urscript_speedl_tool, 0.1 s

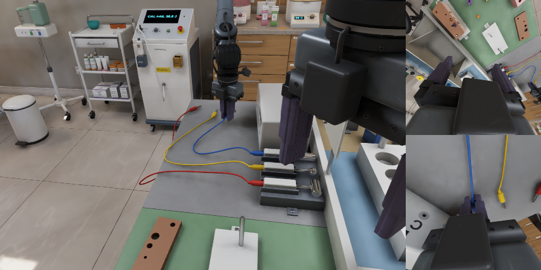R 64 505 883, 0 100 0, -79 0 62, 13. L 111 181 196, 0 100 0, -51 0 86, 94. Base. Camera 540, -2 55 83, 100 4 0

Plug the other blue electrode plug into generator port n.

speedl(in_tool([0.067, -0.070, -0.131, 0.00, 0.01, 1.15]), a=5) # right
rq_move(238) # right
speedl(in_tool([0.000, 0.000, 0.000, 0.00, 0.00, 0.00]), a=5) # left
rq_move(0) # left
set_base([0.000, 0.000, 0.00])
